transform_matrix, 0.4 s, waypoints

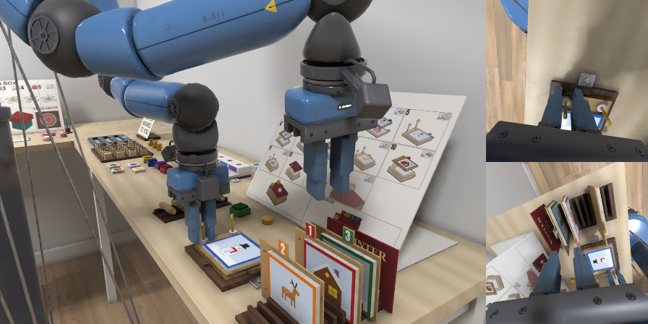R 659 -239 172, 1 20 -98, -86 -50 -11, 24. L 453 -121 32, 0 0 -100, 75 66 0, 18. Base. Camera 632 -674 317, -18 95 -26, 98 18 -2
right matrix: 0.516 -0.857 0.013 0.659 -0.841 -0.503 0.199 -0.239 -0.164 -0.114 -0.980 0.172; gripper: 0.024
left matrix: -0.663 0.748 -0.001 0.453 0.748 0.663 0.003 -0.121 0.002 0.001 -1.000 0.032; gripper: 0.018
base: 0.000 0.000 0.000

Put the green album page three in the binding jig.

right matrix: 0.540 -0.841 0.036 0.668 -0.837 -0.532 0.125 -0.242 -0.086 -0.098 -0.991 0.170
left matrix: -0.628 0.778 0.033 0.454 0.779 0.627 0.022 -0.119 -0.004 0.039 -0.999 0.075
